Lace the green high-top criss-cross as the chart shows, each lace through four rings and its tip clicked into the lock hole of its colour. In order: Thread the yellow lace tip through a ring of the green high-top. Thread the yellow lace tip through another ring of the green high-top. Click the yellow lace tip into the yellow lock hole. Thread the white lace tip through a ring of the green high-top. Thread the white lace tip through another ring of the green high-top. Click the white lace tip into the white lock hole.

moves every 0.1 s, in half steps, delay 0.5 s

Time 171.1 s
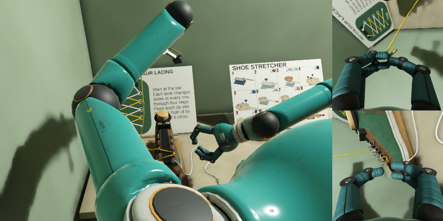C526 R515621432420550533546586478013t500484630i512514631m488514631e631570432 L475562450452570553475546415000t500508629i512494630m488498630e461558369

L492584484499458464500e480518488
L496584484497458464500e486528490
L506586486495460466500e498544494
L520584490496466472500e510550498
L534570497496472480500
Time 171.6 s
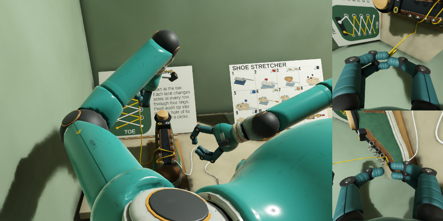C526 R515621432420550533546586478013t500484630i512514631m488514631e631570432 L473585445463583541526552418000t500508629i512494630m488498630e454566365

L546554501494478484500
L552546505494482488500
L552540509496484492500
L538534511
L524530510500498498500
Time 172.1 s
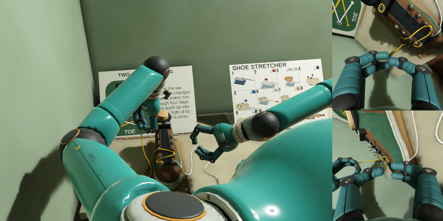C526 R515621432420550533546586478013t500484630i512514631m488514631e631570432 L477608442477593527565536433000t500508629i512494630m488498630e455577364

L512520510
L506512506
hold
hold
L500500502
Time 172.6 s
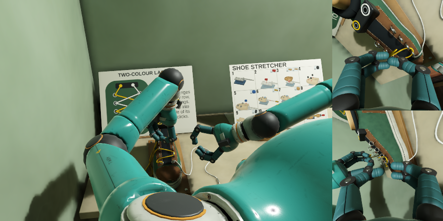C526 R515621432420550533546586478013t500484630i512514631m488514631e631570432 L488619444481596521575528440000t500508629i512494630m488498630e464582368

hold
hold
hold
R498502506 L500502500498502502500
R496506514 L502504504498504504500
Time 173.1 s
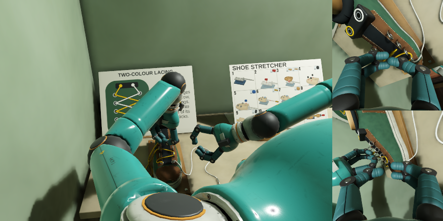C526 R515621432420550533546586478013t500484630i512514631m488514631e631570432 L489621445481596521575528440000t500508629i512494630m488498630e465583368

R492512526502498500500 L504506506496504506500
R487518534 L506508508496506508500
R485520540500498500500 L508508506496504506500
R483520542500496500500 L510506502
R479514542502496502500 L512504502
R479508538 L512502502
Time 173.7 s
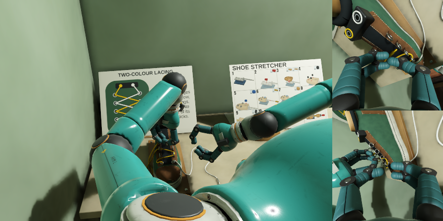C526 R514622435420550533546586479013t500484630i512514631m488514631e631571432 L489621446479596520573529438000t500508629i512494630m488498630e467582369

R477502536500498500500 L514502500
R473498532500496500500 L514502500
R474494522 L510502500
R478494514 L506502500
R484494508
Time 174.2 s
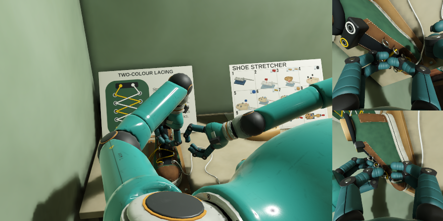C526 R509627446419549532546587481013t500484630i512514631m488514631e627572433 L492622447477595519571530436000t500507629i512494630m488498630e471581371

R492496504
hold
hold
hold
hold
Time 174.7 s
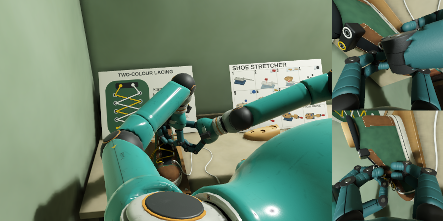C526 R502626452418549530546587482013t500484630i512514631m488514631e621570435 L494623447476595519571530436000t500507629i512494630m488498630e472581371

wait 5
R498500498498504498500
R496502494498508496500
R490502490498512494500
R486502488498512494500
R490502492
R494500496
R498498500500502500500
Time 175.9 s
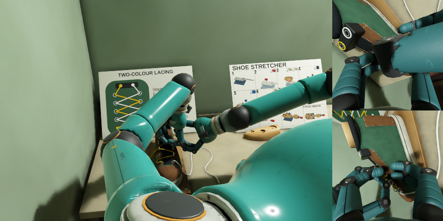C526 R502626451420551532547586480013t500484630i512514631m488514631e619570436 L494623447476595519571530436000t500507629i512494630m488498630e472581371

hold
hold
R496500500t500505500i500496500m500496500
R494500500t500506500i500495500m500495500
Ri500495500m500495500
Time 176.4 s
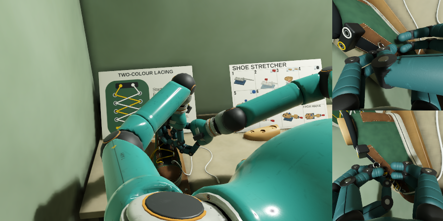C526 R499626449424553536548585476013t500484630i512514631m488514631e615571437 L494623447476595519571530436000t500507629i512494630m488498630e472581371

Rt500504500i500495500m500495500
Rt500504500i500495500m500495500
Ri500495500m500495500
Rt500499500i500499500m500499500
Rt500501498i500499499m500498498
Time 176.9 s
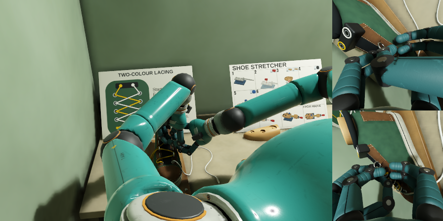C526 R499626449424553536548585476004t500489630i512510631m488510631e614571437 L494623447477595519571530436000t500507629i512494630m488498630e472581371

Rt500504496i500498498m500496497
Rt500507495i500496497m500495496
Rt500505496
Rt500505498i500497498m500494497
hold
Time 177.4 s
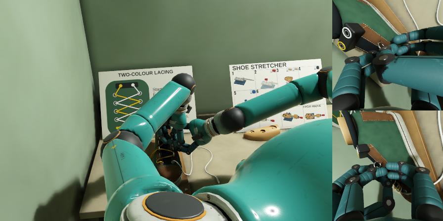C526 R499626449424553536548585476000t500491630i512505631m488507631e614571437 L494623447476595519571530436000t500507629i512494630m488498630e472581371

hold
Ri500497499m500494497 Li500502499m500500499
Lt500502500i500498500m500495500
Lt500507501i500493500m500490501
Rt500503499 Lt500508501i500492500m500489501
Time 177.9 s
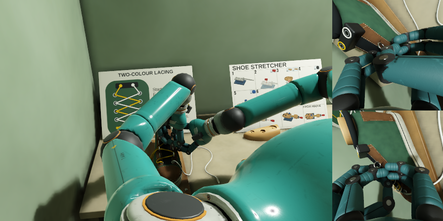C526 R499626449424553536548585476000t500494628i512503629m488506630e615571437 L494623447476595519571530436000t500507629i512494630m488498630e472581371

Ri500498499m500496498 Lt500509502i500492501
Rt500501500i500499500m500499500 Lt500508501i500496500
Rt500502499i500498499m500499500 Lt500507502i500499500m500498500
R500500500t500503498i500497499
Rt500504498m500497499 L502502500t500504502
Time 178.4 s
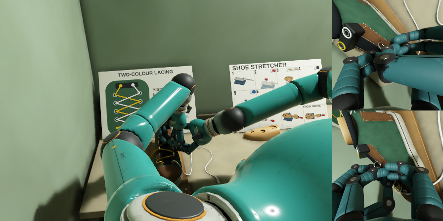C526 R499626449424553536548585476000t500495628i512503629m488503629e615571437 L494623447476595519571530436003t500510628i512489630m488490630e472581371

Rt500505497i500496498
R500498500i500496498 L500502500t500503503
Rt500503499i500497499m500498500 L500500500
Rt500499501i500500501m500501501
R504502502 L498500498
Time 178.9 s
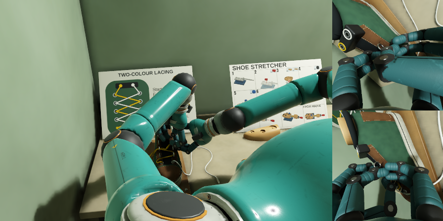C526 R499626449424553536548585476000t500495628i512503630m488502629e614571437 L494622447477595519571530436013t500516628i512486631m488486631e472581371

R508504502 L494494494t500502502
R514504502i500500499 L490486490500498498500
R520504500500500498500 L482476488502492492500t500499500
R528506500498500496500 L472468484502484484500t500497499
R538508499494500488500 L466470483502476476500t500497498
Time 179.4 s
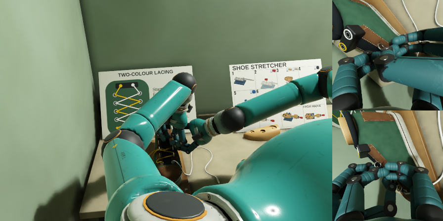C526 R499626449424553536548585476000t500495629i512503631m488503630e615571437 L494622447477595519571530436014t500517630i512486631m488486631e472581371

R550508497488502476500t500501500i500499500 L466478489505468468500
R552508495485502470500 L468484493505462462500e464512477
R552510495483502468500 L472488494505462460500e466516475
R550510495483502466500 L474492494505462460500
R550512495483502466500 L476494494505460460500
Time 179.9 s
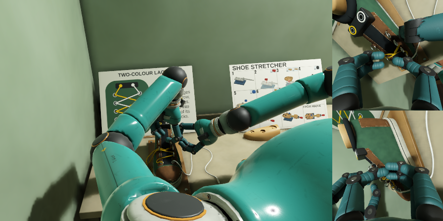C526 R506627449426557535551582475000t500494629i512504630m488503630e620568436 L489615443486597518581522445013t500516630i512486631m488486631e464581368

R550512495483502468500 L478496496505460460500
R552514495483502468500 L478500494505462460500
R554520495483502466500 L482504492505462460500
R556526495483502466500 L484506492505462460500
R558530495485502468500 L484510492505462460500
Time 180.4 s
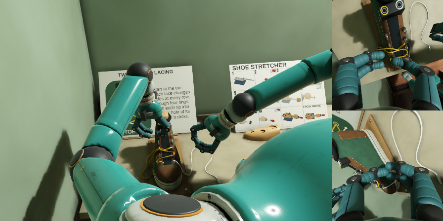C526 R521630448448581526572558463000t500495629i512504631m488503630e620550435 L482612441516596523597489479013t500516629i512486631m488486631e456587361

R562536493485502468500 L486514490505460462500
R564538495485502470500 L488514490505460462500
R564540495484502472500 L488514490505462460500
R556540497488500476500 L488516490505462460500
R544538497494500486500 L490518490505462460500
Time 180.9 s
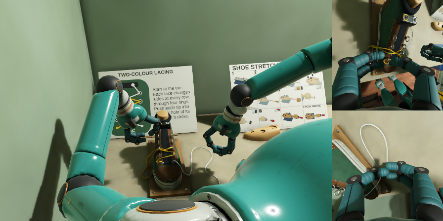C526 R537637446476596513585527454000t500495629i512504631m488503630e618545435 L477613439540583538587452513013t500516629i512486631m488486631e452600351

R534536497498500494500 L490518488505462462500
R524532498 L490516488505462464500
R514524500 L494512492505470468500
R508516500e496502502 L494510496504480478500
R504508500 L496506498502488488500
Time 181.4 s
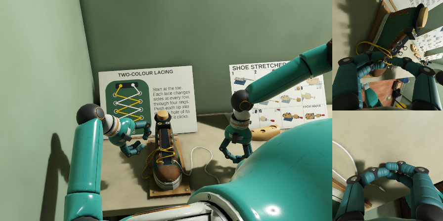C526 R554648445499600502588502452000t500495629i512504631m488503630e618549435 L474616437551564558553424537013t500516629i512486631m488486631e455617339

hold
Rt500502498i500498499m500498499
Rt500504497i500497498m500497498
hold
Ri500497498
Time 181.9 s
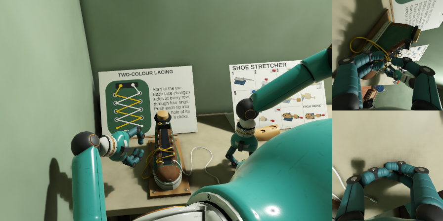C526 R558653445500600502588501452000t500495629i512504630m488503630e619551436 L471619435549549572522413544013t500516629i512486631m488486631e461628330

Rm500497499
Ri500497498
hold
Rm500498499
Rt500502499i500498499
Rt500499500i500500501m500501500
hold
hold
Rt500501500i500499500
Rm500499500
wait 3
R500492500t500501499i500500499 L502498500498506504500
R498480500500500502500t500498500i500504500m500504500 L504496502494514508500
R492464498504500508500t500493500i500509500m500509500 L506492506490526512500
R486450496506500512500t500490501i500510501m500511501 L508490506486536516500
R472444490510498520500 L510488506482542520500
R458446485513496530500i500504500 L510488506482544520500
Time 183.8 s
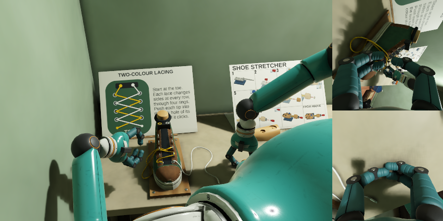C526 R558653445500600502588501452000t500494629i512503630m488503630e619551436 L472619435549549572522413544013t500516629i512486631m488486631e461627330

R452452483515498536500m500502500 L510488508482544520500
R454460483517498536500 L510488508484546522500
R452464483517496536500 L510488508486546524500
R450466483517496538500 L512490508488544524500
R446470481517498538500 L514492506492544526500
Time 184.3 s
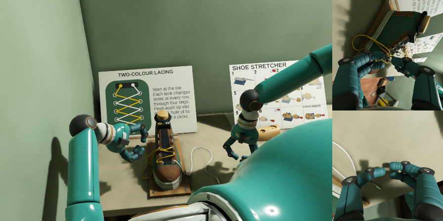C526 R552641443487599508587515453011t500485630i512513631m488513631e626545432 L474617436559565548548424543013t500516629i512486631m488486631e453611344

R444474481517498536500 L514494506496544526500
R440476483517496536500 L512494506498544526500
R438478483519496538500 L514494506500544528500
R440482481517496538500 L516494506502544528500
R444484485515496534500 L516496506504546526500
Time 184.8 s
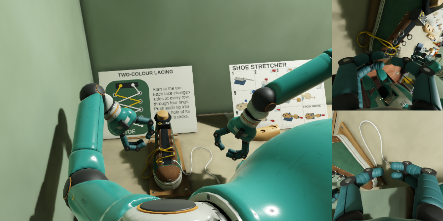C526 R538630439453585522576552461013t500484630i512514630m488514631e633547430 L478614437557582512578442524013t500516629i512486631m488486631e456589361

R458486489514498526500 L516498506508546526500
R474490492510500518500 L516500504510544526500
R488496496 L516500502510544524500
L516502502512546522500e504498500
R500500500 L516504502516546522500e488500494
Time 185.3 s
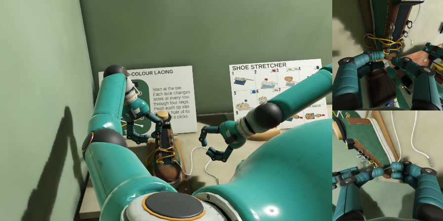C526 R521623433427560532554580474013t500484630i512514631m488514631e631562433 L481613438534594492593465487013t500516629i512486631m488486631e466575371

L514506502516544520500e478504490
L514510500518544518500e476514488
L514508502520544516500e474520486
L514506502522544514500
L514512500522544512500
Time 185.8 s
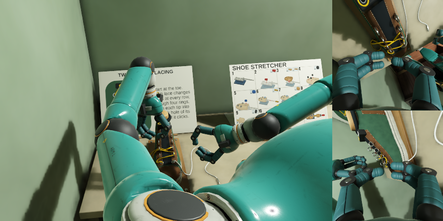C526 R515621432420550535545587479013t500484630i512514631m488514631e630567433 L485613440507600493583491445013t500516629i512486631m488486631e468574371

L512508500524546510500
L512510500524546508500
L512510500522544504500
L512510500522540502500
L508510500518528502500
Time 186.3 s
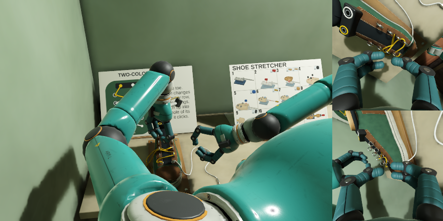C526 R516622432420550535545587479013t500484630i512514631m488514631e630567433 L489616440490599514552517416013t500516629i512486631m488486631e461579367

L504506500510518502500
L502502502504510500500
hold
L500500500
hold
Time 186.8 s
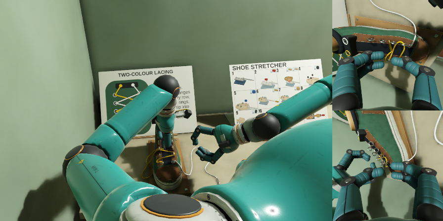C526 R515621432420550535545587479013t500484630i512514631m488514631e630567433 L492618441494592538514539409013t500516629i512486631m488486631e452585360

hold
L500504502
L500510504
L500518508
L498524510
L498522508
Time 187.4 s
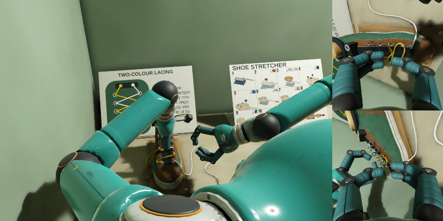C526 R515621432420550535545587479013t500484630i512514631m488514631e630567433 L492619441496591541509542410013t500516629i512486631m488486631e451586359

L500518508
L500516508
L500512506
L500508504
L500506504
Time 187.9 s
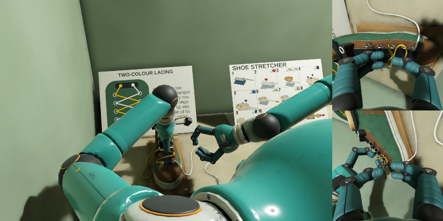C526 R515622432421550535545587479013t500484630i512514631m488514631e630567433 L492623443496591541509542409013t500516629i512486631m488486631e453588359

hold
Lt500501502
hold
hold
Lt500501503
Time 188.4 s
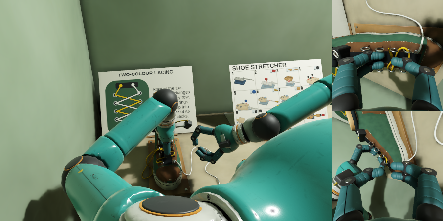C526 R515621432420550535545587479013t500484630i512514631m488514631e630567433 L492626445496591541509542409012t500515628i512486631m488486631e454589359

Lt500502503
hold
Lt500502503
hold
Lt500503504
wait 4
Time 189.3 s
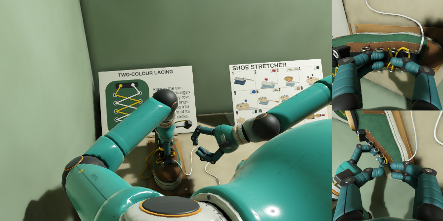C526 R515621432420550535545587479013t500484630i512514631m488514631e630567433 L492626445496591541509542410012t500515629i512486631m488486631e454589359

Lt500504504
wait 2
L498506502
L498504500
L500500498
L500498496t500504503
L498500494
L498504494
L500506498t500500499
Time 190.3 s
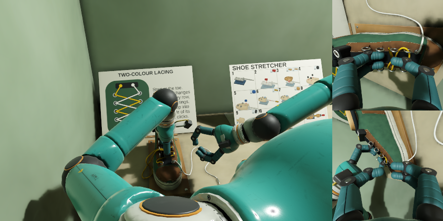C526 R516621432420550535545587479013t500484630i512514631m488514631e630567433 L492625445497591542509542410012t500515630i512486631m488486631e453589359

L500508502t500497497
L500508504
L500506504t500497498
hold
hold
